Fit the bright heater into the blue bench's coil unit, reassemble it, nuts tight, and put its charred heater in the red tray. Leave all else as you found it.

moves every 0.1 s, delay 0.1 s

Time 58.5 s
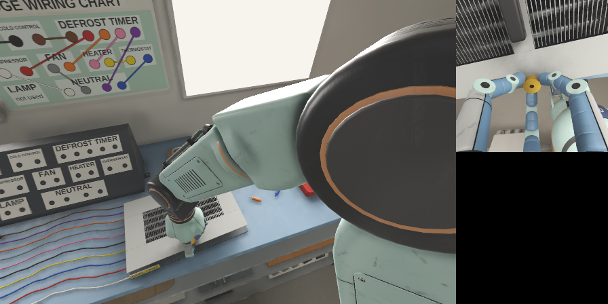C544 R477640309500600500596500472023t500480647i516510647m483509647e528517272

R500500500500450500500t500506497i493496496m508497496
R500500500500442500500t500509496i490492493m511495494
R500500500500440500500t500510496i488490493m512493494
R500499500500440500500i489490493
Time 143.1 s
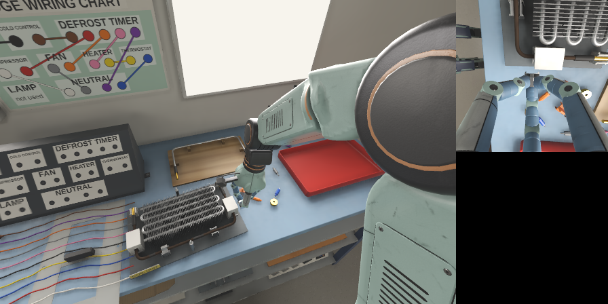C544 R520637340485599493511509599001t500490646i507505646m494503645e542518282

R512535508499499501500
R502530502
R500521500
R500511500501500500500
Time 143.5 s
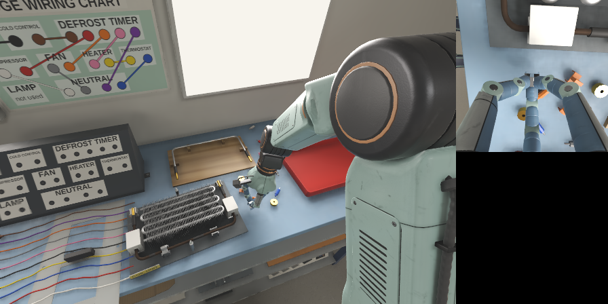C544 R524649343483598491509511599001t500490646i507505646m494503645e542523291

hold
hold
hold
Rt500506497i494494496m506497497
Rt500499500i499500500m501500500
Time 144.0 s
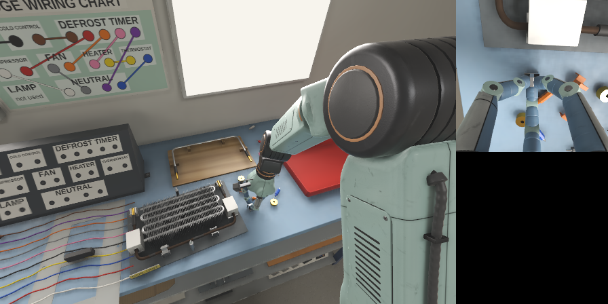C544 R524651343483598492509510599002t500490646i508505646m494503646e542524292

Rt500498500i502501500m498501500
Rt500496500i503502500m496502500
Rt500491500i508504500m490506500
R499498500t500491500i509504500m490506501
R498494499502500496500t500495500i506503501
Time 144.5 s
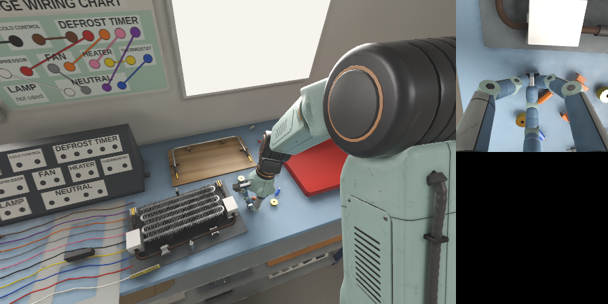C544 R524651343483598492509510599015t500483646i513508646m489507646e542523292

R497490498504500492500
R496487497505500489500
R496483498506500488500
R497477499504500492500
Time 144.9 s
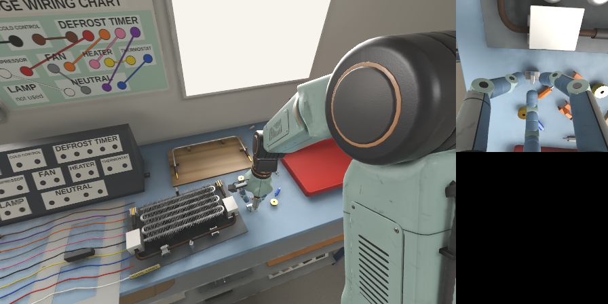C544 R524646343495600497510503599024t500480646i517510647m483510647e540520285

R496472498
R485474492
R471480484
R461489478500501500500
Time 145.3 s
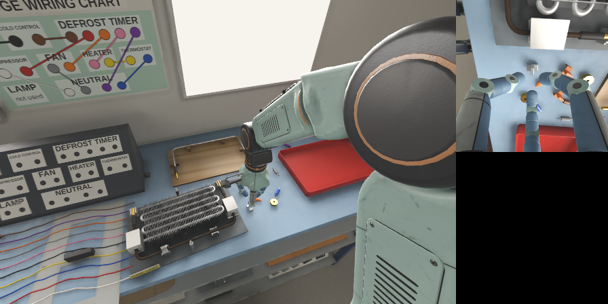C544 R519635340500600500510500599024t500480646i517510647m483510647e539516277

R458496475
R457500474
R456501474499501501500
R456500474
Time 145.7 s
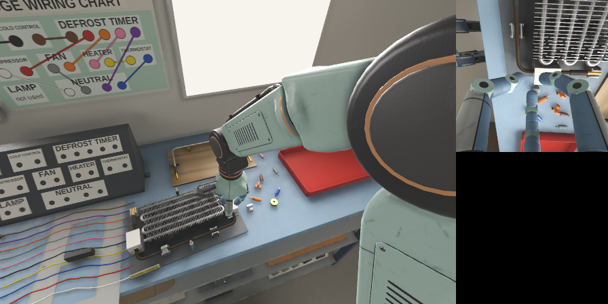C544 R500634330501600500511500599024t500480646i517510647m483510647e536515274

R456500475
R456500475500501501500
R456501474
R456500474499501501500
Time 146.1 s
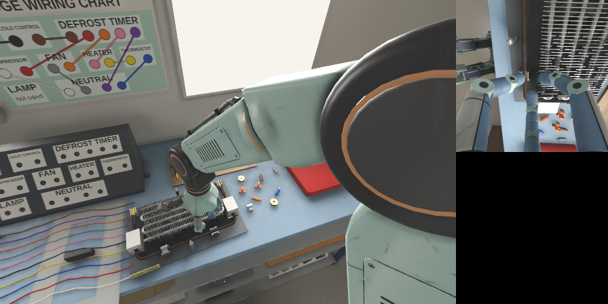C544 R481634319501600501513499599024t500480646i517510647m483510647e529517273

R456500475
R459503476
R464506479500501500500
R478513487
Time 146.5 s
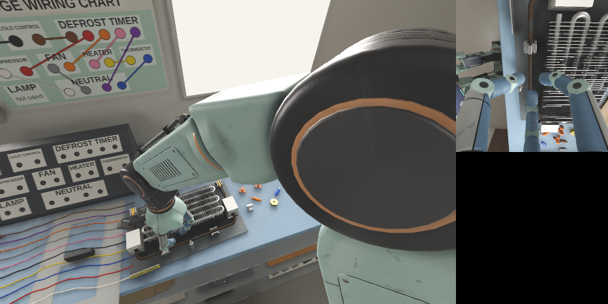C544 R462634309501600500514500599024t500480646i517510647m483510647e520520273

R492519495
R499514499
hold
hold
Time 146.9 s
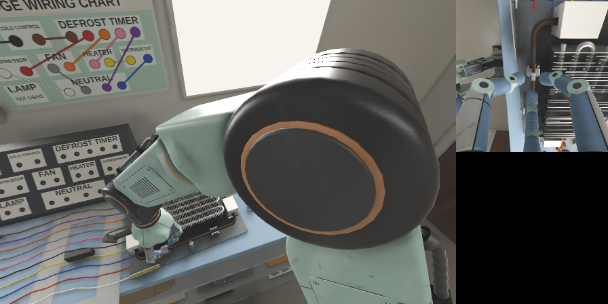C544 R458640307501600500514500599024t500480646i517510647m483510647e517522275

hold
R500505502t500505500i495497500m504498500
R500510502
R500511502t500505500i495497500m504497500
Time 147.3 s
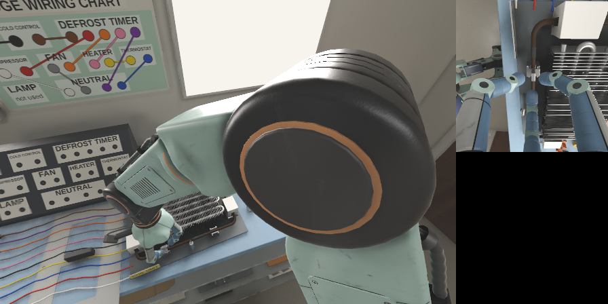C544 R458642307501600500514500599020t500482646i515509647m484509647e516522276

R500509501500501501500t500505500i495497499m504497500
R500506500t500505500i495497500m504497500
R500503500500500500500t500505500i495497500m505498500
Rt500501500i496497500m505498500
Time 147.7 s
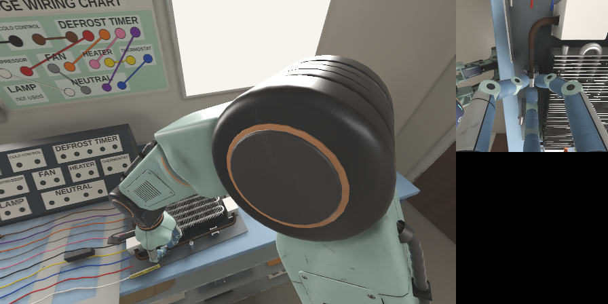C544 R458645308500600500515500599008t500488647i510506647m489506647e515523277

Rt500499500i500499500m505497500
Rt500502499i497498498m502499499
Rt500510495i488493492m510494493
Rt500517491i480488486m518490486
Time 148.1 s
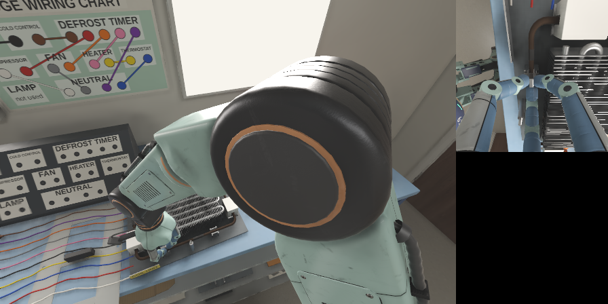C544 R458645308500600500515500599004t500489647i508505647m492505647e515523277

Rm517490488
Ri482488488
Rt500514493i483488488
hold
R500498500
Rt500516491i481487486m518489487
R500496500t500518489i478485483m520488485
R500494499t500520488i476484481m522487483
R499493499i477484481
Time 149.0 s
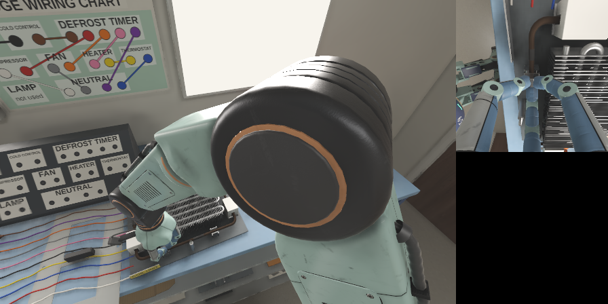C544 R459645307500600500515500599001t500490646i506505646m493504646e515523276

R500493499i478483481
R500498500
hold
hold
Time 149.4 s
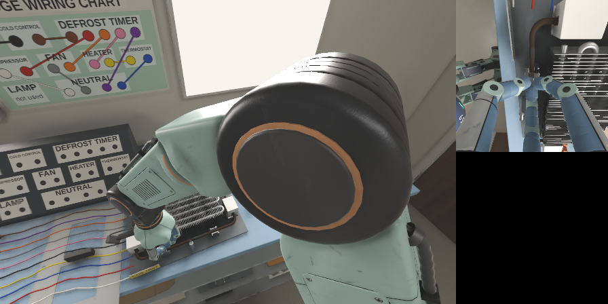C544 R458643307500600500515500599000t500490646i506505646m494503645e516523276

R500496500t500518489i480483483m519490486
R500491500t500516490i482484485m517491488
R500481500500502500500t500515491i484485487m515492490
R500473503500505500500t500514492i485485488m514493491
